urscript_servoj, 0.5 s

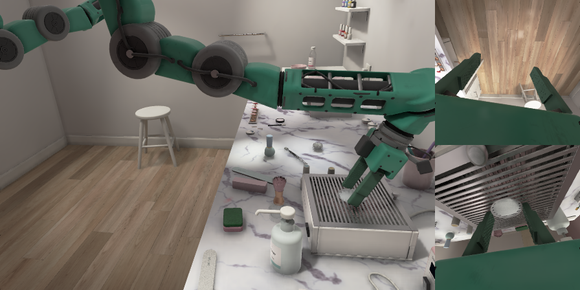R joints 79 11 52 24 121 147 -61, 89 -692 83, -9 41 -91, -98 -22 -1, 57. L joints -12 8 87 15 123 144 134, 535 127 309, 0 0 -100, 0 100 0, 104. Torso joints 405. Base. Camera -554 -678 475, 83 38 -41, 39 -92 -6
servoj([1.3759, 0.1945, 0.9011, 0.4250, 2.1044, 2.5604, -1.0605]) # right
rq_move(115) # right
servoj([-0.2012, 0.1459, 1.5232, 0.2693, 2.1421, 2.5196, 2.3435]) # left
rq_move(0) # left
set_torso([0.405])
set_base([0.000, 0.000, 0.0000])

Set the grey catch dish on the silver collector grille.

servoj([1.3720, 0.1830, 0.9071, 0.4321, 2.0992, 2.5585, -1.0543]) # right
rq_move(78) # right
servoj([-0.2009, 0.1442, 1.5255, 0.2688, 2.1411, 2.5207, 2.3423]) # left
